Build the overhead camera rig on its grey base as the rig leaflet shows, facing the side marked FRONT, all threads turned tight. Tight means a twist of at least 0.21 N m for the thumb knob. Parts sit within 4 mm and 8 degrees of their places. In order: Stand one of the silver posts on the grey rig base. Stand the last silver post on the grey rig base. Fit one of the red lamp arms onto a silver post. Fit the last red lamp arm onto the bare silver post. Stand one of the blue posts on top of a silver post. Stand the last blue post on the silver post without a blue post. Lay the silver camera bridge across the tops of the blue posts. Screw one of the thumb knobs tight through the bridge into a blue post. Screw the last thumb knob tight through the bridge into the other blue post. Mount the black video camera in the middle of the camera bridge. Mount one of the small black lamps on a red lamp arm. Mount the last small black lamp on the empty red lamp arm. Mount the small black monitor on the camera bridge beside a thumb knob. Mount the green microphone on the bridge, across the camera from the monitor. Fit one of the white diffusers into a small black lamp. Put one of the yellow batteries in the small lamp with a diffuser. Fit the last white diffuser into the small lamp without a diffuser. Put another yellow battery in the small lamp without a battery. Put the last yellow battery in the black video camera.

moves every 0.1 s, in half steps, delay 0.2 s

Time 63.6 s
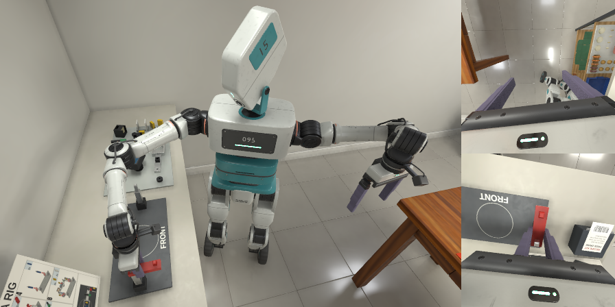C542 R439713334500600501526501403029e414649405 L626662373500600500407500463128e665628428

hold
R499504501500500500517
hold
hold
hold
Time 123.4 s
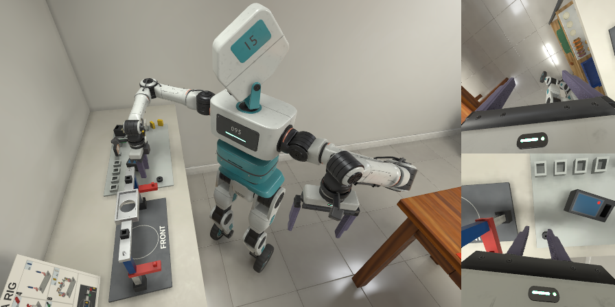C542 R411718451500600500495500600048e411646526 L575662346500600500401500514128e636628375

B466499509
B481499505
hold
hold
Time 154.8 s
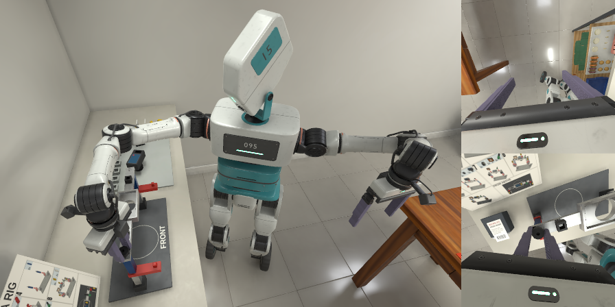C542 R434681333500600500530500595031e417629404 L623662358500600500405500469128e665628410

R500500500501614501500
R500500500500614500500
R500500500500612500500e500490503
R500500500501612501500
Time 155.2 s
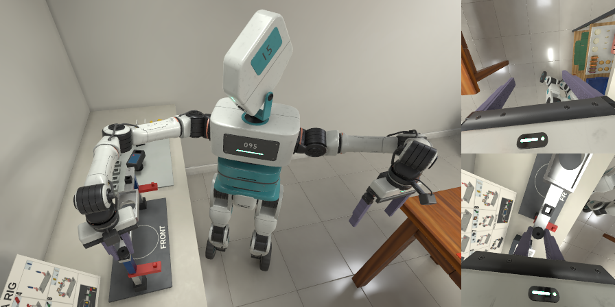C542 R434681333500600501592499539031e418628404 L623662358500600500405500469128e665628410

R500500500501614501500
R500500500500614500500
R499500501500612500500
R500500500501612501500
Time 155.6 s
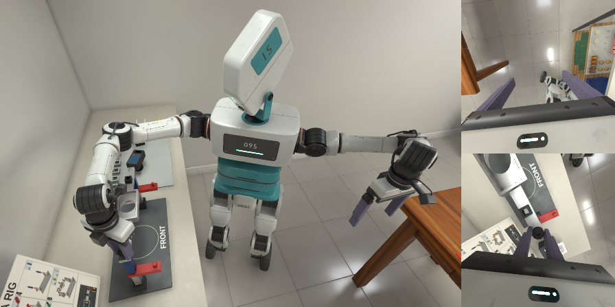C542 R434681333501600501589500454031e418627404 L623662358500600500405500469128e665628410

R500500500501614501500
R500500500501614501500
R500500500500612500500e500488506
R500500500500612500517
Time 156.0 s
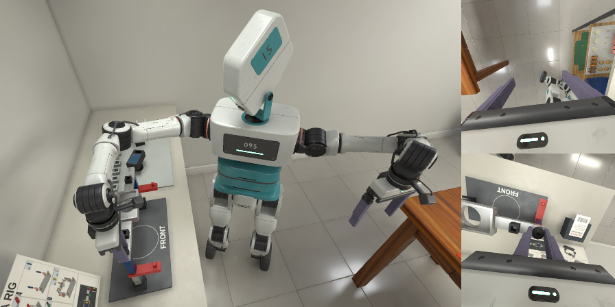C542 R434681333501600500523500403031e417626405 L623662358500600500405500469128e665628410

R500500500501614501500
R500500500503606500500
R499500501500564500500
R500500503500522500500
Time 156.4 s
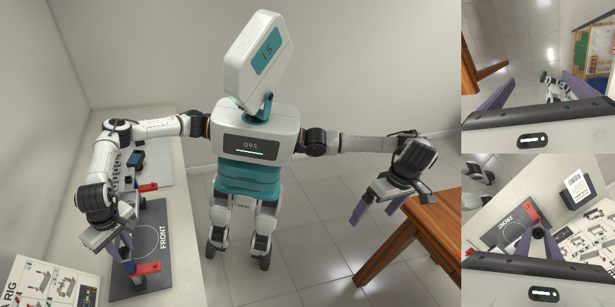C542 R434681333500600500440500420031e418624405 L623662358500600500405500469128e665628410

hold
hold
hold
hold
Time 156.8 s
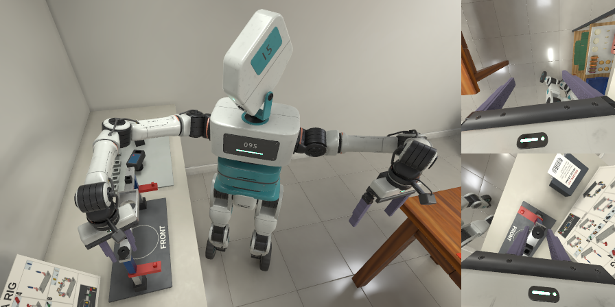C542 R434681333500600500420500440048e417624406 L623662358500600500405500469128e665628410

R500500500500452500500
R500498500500404500500
R500498500500388500500
R500498500499386499500
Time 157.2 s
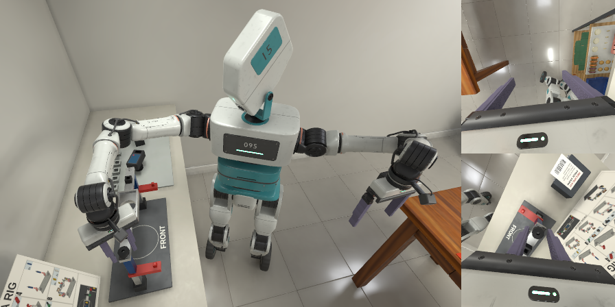C542 R434681333500600500430500429048e417624406 L623662358500600500405500469128e665628410

R500500500500386500500
R500502500500388500500e501500499
R501500499500388500500
R499498499499388499500
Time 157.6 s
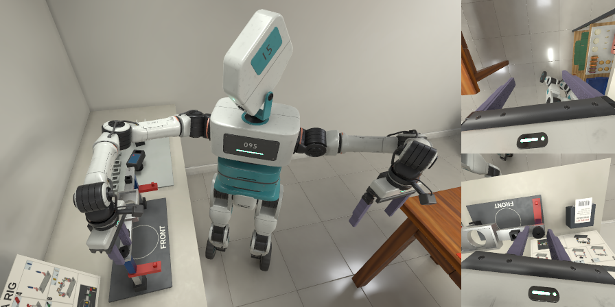C542 R434680333501600500509500400048e417626405 L623662358500600500405500469128e665628410

R500500500500388500500
R500500500500386500500
R500500500500386500500
R500500500499388499500
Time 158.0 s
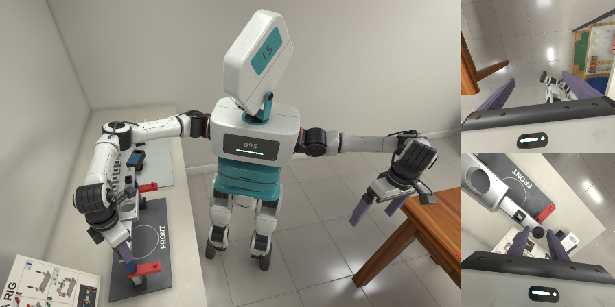C542 R434680333501600501581500442048e417627404 L623662358500600500405500469128e665628410

R500500500499388499500
R499500501500388500500
R500502500500386500500e501498499
R500502500500386500500
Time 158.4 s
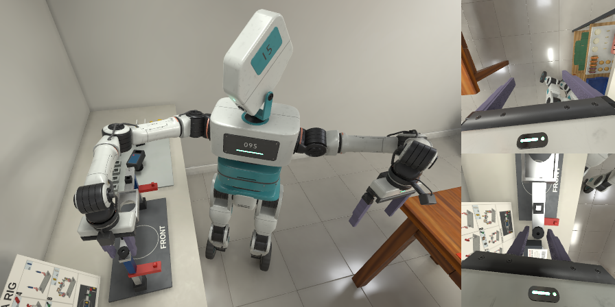C542 R434680333500600501597499525048e417628404 L623662358500600500405500469128e665628410

R500498500500388500500
R500500500501388499500
R500500500501388499500
R499500499500388500500
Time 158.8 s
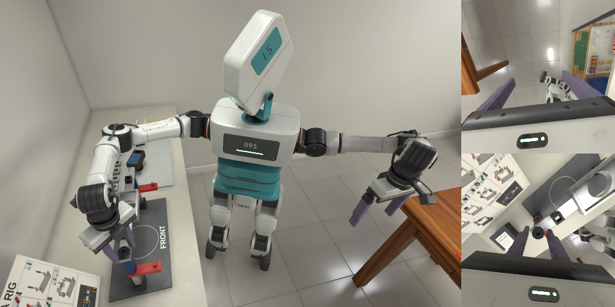C542 R434680333500600501544500590048e417629404 L623662358500600500405500469128e665628410

R499500499500386500500
R500500500500386500500
R500500500499388499500e497498503
R500500500500388500475
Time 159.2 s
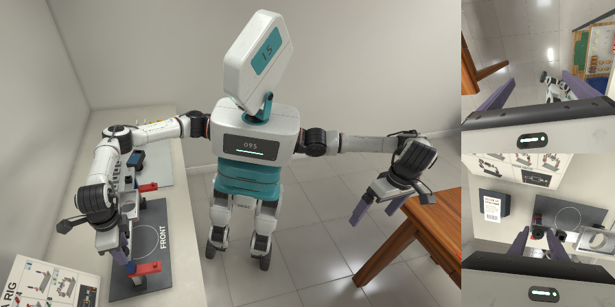C542 R433681333499600501459499591048e417630404 L623662358500600500405500469128e665628410

R500500500500388500500
R503500500500394500500
R500500500500434500500
hold
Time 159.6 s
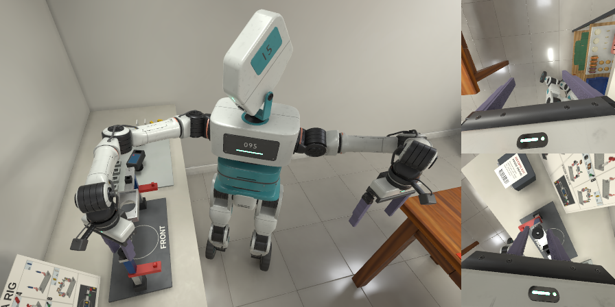C542 R434680333500600500404500528038e417630404 L623662358500600500405500469128e665628410

hold
hold
R500500500500500500500
hold
hold
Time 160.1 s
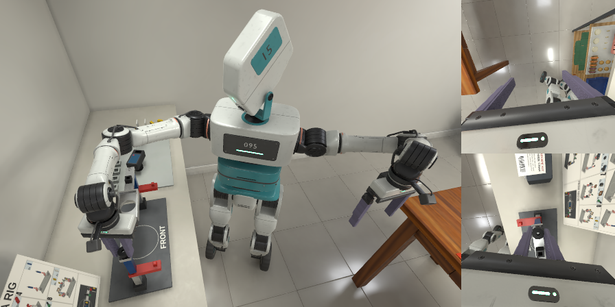C542 R434680333500600500400500500031e417631404 L623662358500600500405500469128e665628410

R500500500500548500500
R500500500500596500500
R500500500500610500500
R500500500500610500500e501492501
R500500500500612500500
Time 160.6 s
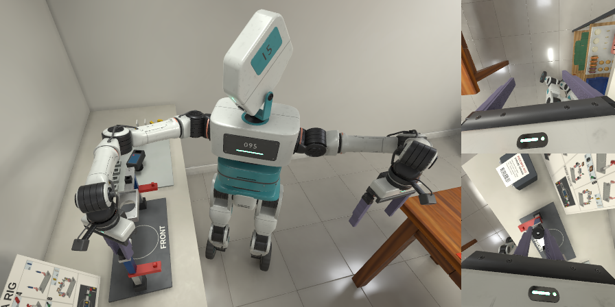C542 R434680333500600500411500545031e417631404 L623662358500600500405500469128e665628410

R500500500500612500500
R500500500500610500500
R499500501500612500500
R500500500501612501500
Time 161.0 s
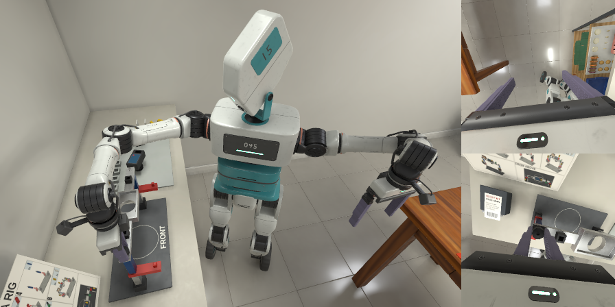C542 R434681333500600500475500597031e417630404 L623662358500600500405500469128e665628410

R500500500501612501500e503492500
R500500500501612501500
R500500503500610500500
R501500501500610500500
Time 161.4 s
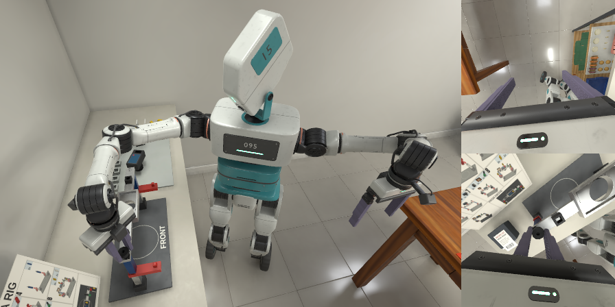C542 R434681333500600501557499582031e418629404 L623662358500600500405500469128e665628410

R500500500500612500500
R500500500501612501500
R500500500501612501500e503492500
R500500500500612500500
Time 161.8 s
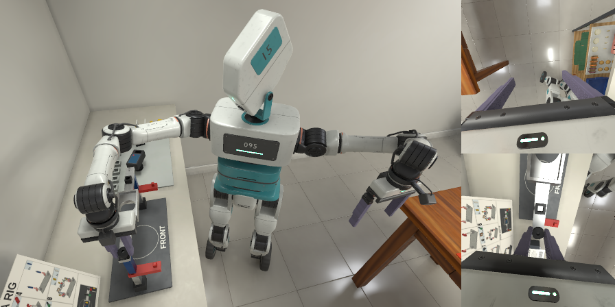C542 R434681333500600501599500511031e417628404 L623662358500600500405500469128e665628410

R500500500500612500500
R500500500500612500500
R500500500501612501500e501490504
R500500500501610501500
